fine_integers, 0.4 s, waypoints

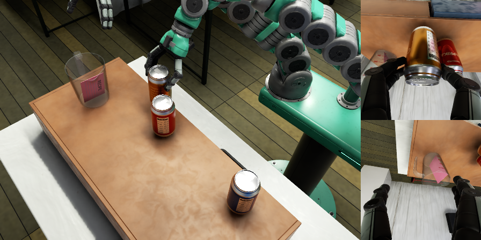R 628 -653 381, 51 13 -85, -25 97 -1, 126, tips 0 -75 146, 12 74 147, -12 74 147. L 583 -384 281, 57 -3 -82, 7 100 0, 63, tips 0 44 145, 12 -37 147, -12 -35 146. Camera 1023 177 973, -43 -45 -78, -73 69 0
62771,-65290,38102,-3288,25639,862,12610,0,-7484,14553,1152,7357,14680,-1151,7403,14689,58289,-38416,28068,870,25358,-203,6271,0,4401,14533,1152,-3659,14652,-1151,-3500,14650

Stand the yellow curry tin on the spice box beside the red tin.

62784,-65268,38096,-3291,25645,878,12610,0,-7487,14548,1151,7340,14695,-1152,7471,14611,60346,-40119,25793,1067,25285,-344,4800,0,2983,14359,1152,-2388,14471,-1152,-2342,14468
